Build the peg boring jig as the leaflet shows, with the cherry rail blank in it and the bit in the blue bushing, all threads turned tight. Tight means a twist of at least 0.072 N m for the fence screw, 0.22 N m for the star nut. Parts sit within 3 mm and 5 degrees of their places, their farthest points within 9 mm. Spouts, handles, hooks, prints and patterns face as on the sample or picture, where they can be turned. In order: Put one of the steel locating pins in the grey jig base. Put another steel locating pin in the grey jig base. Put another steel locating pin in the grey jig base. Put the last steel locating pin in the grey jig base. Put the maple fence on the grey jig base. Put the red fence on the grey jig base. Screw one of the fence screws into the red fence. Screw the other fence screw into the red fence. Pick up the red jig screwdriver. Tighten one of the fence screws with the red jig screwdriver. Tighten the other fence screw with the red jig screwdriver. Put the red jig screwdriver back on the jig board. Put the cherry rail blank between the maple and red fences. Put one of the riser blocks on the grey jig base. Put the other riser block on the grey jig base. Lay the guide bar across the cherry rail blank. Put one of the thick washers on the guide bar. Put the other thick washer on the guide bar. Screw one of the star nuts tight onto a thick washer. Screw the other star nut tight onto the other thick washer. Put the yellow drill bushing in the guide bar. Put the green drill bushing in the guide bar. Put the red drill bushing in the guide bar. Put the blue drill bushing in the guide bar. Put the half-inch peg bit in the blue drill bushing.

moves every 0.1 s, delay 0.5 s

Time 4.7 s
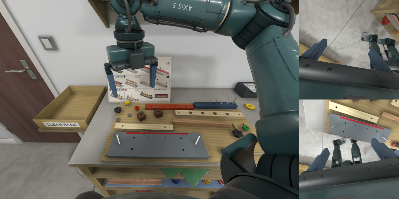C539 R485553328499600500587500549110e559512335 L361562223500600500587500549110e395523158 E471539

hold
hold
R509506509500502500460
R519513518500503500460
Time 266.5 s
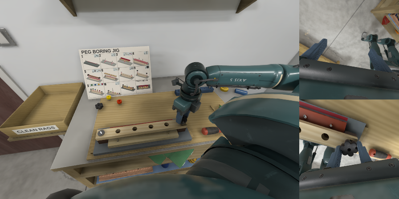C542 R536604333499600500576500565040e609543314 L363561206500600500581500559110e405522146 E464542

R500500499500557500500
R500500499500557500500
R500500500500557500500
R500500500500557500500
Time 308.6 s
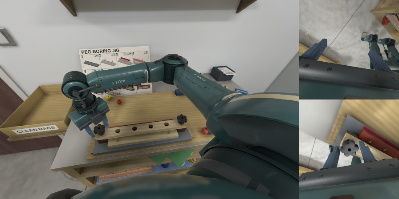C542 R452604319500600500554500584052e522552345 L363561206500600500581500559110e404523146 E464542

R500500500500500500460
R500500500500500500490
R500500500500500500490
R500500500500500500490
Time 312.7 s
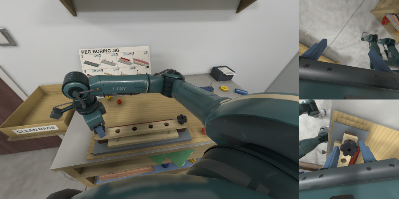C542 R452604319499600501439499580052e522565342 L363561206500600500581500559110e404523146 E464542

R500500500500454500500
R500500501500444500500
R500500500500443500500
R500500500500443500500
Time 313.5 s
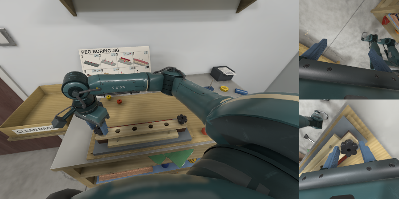C542 R451604319499600500404499530052e522563343 L363561206500600500581500559110e404523146 E464542

R500500500500443500500
R500500500500444500500
R500500500500444500500
R500500500500443500500
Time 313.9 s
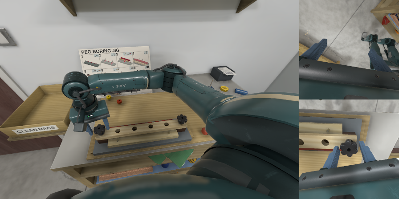C542 R452604319500600500414500449052e522560343 L363561206500600500581500559110e404523146 E464542

R500500500500443500500
R500500500500443500500
R500500500500443500500
R500500500500443500500
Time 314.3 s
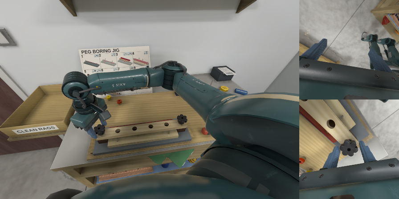C542 R452604319500600500478500402052e522558344 L363561206500600500581500559110e404523146 E464542

R500500500500443500500
R500500500500443499500
R500500500500443499500
R500500500500444500500
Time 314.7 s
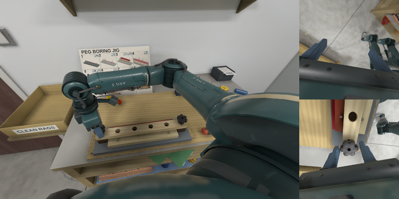C542 R452604319500600500558501418052e522556344 L363561206500600500581500559110e404523146 E464542

R500500500500444500500
R500500500500443500500
R500500500499443500500
R500500500499443500500
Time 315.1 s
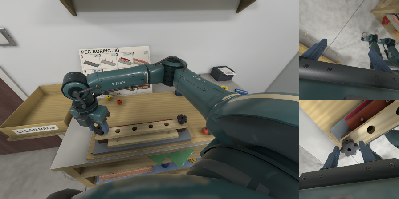C542 R452604319500600501599500487052e522554344 L363561206500600500581500559110e404523146 E464542

R500500500500447500500
R500500500500466500500
R500500500500487500500
hold
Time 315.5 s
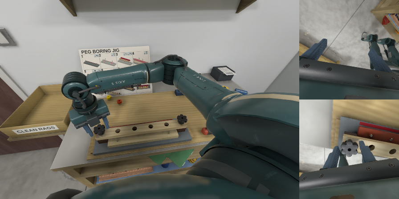C542 R451604319500600501577500564052e522553344 L363561206500600500581500559110e404523146 E464542

R500500501500500500460
R500500500500500500460
R500500500500500500460
R500500500500500500490
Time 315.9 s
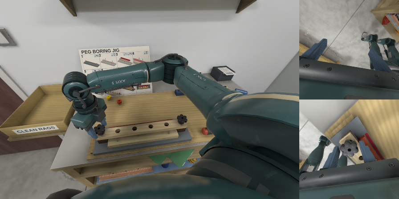C542 R452604319500600500526500597052e522552345 L363561206500600500581500559110e404523146 E464542

R500500500500500500490
R500500500500501500490
hold
hold
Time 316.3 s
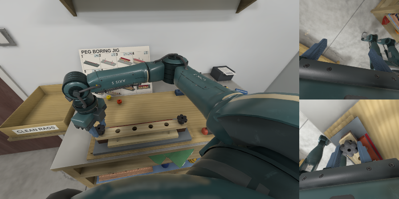C542 R451604319500600500526500597041e522552345 L363561206500600500581500559110e404523146 E464542

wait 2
R500500500500523500500
R500500500500546500500
R500500500500556500500
R500500500500556500500
R500500499500556500500
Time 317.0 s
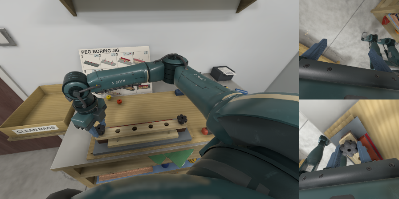C542 R451604319500600500526500597040e522552345 L363561206500600500581500559110e404523146 E464542

R500500499500557500500
R500500499500557499500
R500500499500557499500
R500500499500557500500
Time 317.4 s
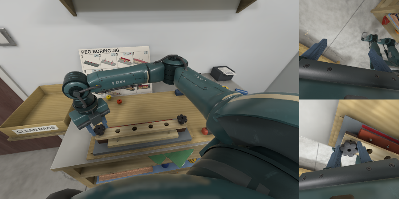C542 R452604319499600500578500563040e522553345 L363561206500600500581500559110e404523146 E464542

R500500499500557500500
R499500499500557500500
R499500499500557500500
R499500500500557500500
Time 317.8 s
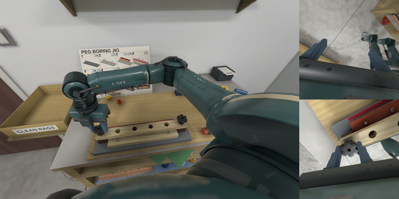C542 R452604319500600500599500486040e522554344 L363560206500600500581500559110e404523146 E464542

R499500500500557500500
R499500500500557500500
R499500500501557501500
R499500500501557500500
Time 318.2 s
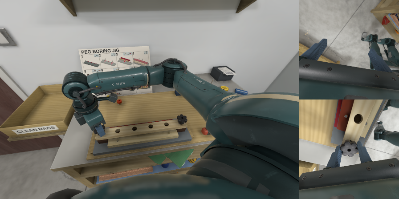C542 R452604319500600500556500417040e522556344 L363560206500600500581500559110e404523146 E464542

R499500500500557500500
R499500500500557500500
R499500500501557500500
R499500500501557500500
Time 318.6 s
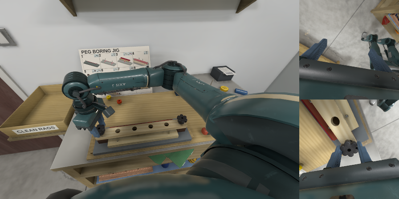C542 R452604319500600500477500403040e522558344 L363560206500600500581500559110e404523146 E464542

R499500500500557500500
R500500500500557500500
R500500500500557500500
R500500500500557500500
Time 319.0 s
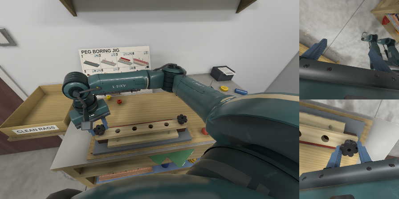C542 R452604319500600500413500451040e522560343 L363560206500600500581500559110e404523146 E464542

R500500500500553500512e499503499
R500500500500534500500
R500500500500513500500
hold
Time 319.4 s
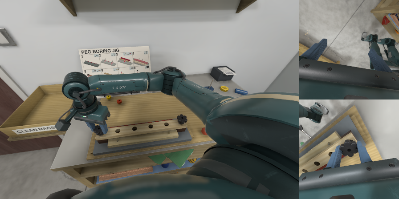C542 R452604319500600500405500531040e522563343 L363561206500600500581500559110e404523146 E464542

hold
hold
R500500500500477500500
R500500500500454500500
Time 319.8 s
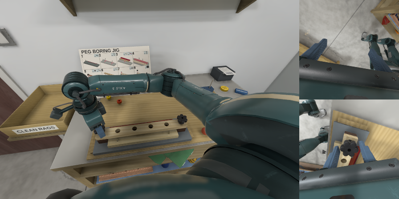C542 R452604319500600500440500580052e522564342 L363560206500600500581500559110e404523146 E464542

R500500501500444500500
R500500500500443500500
R500499500500443500500
R500500500500443500500
R500500500500443500500
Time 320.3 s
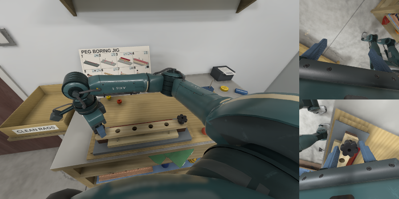C542 R452604319500600500424500565052e522564342 L363560206500600500581500559110e404523146 E464542

R500500500500443500500
R500500500500443500500
R500500500500443500500
R500500500500444500500
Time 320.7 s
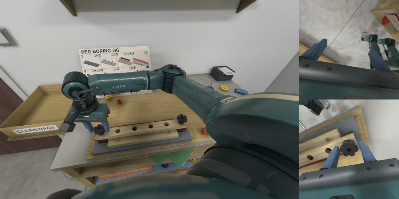C542 R452604319500600500401500488052e522561343 L363560206500600500581500559110e404523146 E464542

R500500500500443500500
R500500500500443500500
R500500500500443500500
R500500500500444500500
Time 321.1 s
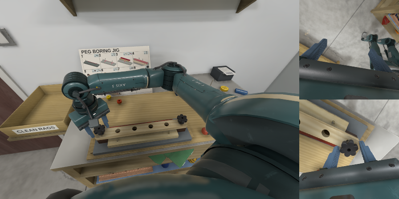C542 R452604319500600500442500419052e522558344 L363560206500600500581500559110e404523146 E464542

R500500500500443500500
R500500500500443499500
R500500500500443499500
R500500500499443500500
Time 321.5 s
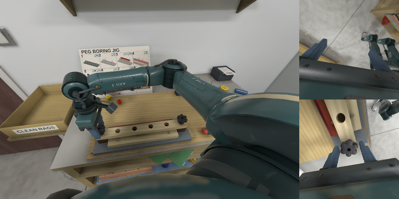C542 R452604319500600501520501402052e522556344 L363560206500600500581500559110e404523146 E464542

R500500500499443500500
R500500500500444500500
R500500500500444500500
R500500500500443500500
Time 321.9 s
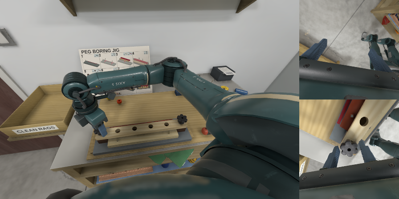C542 R452604319500600501586500448052e522554344 L363560206500600500581500559110e404523146 E464542

R500500500500443500500
R500500500500443500500
R500500500500447499500
R500500500500466499500
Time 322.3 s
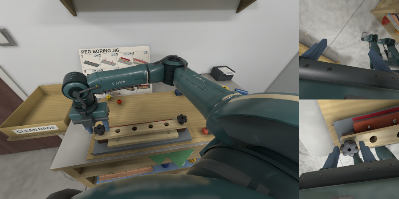C542 R452604319500600501596500528052e522553344 L363560206500600500581500559110e404523146 E464542

R500500500500487500500
hold
R500500500500500500460
R500500500500500500460
